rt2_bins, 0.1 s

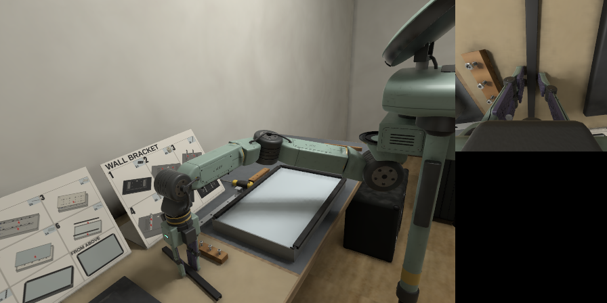R 588 522 21, 0 0 -100, 18 98 0, 26. Base. Camera 109 886 548, 60 -73 -34, -79 -61 -9

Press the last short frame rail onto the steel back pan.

0 128 128 128 128 128 128 199 128 128 128
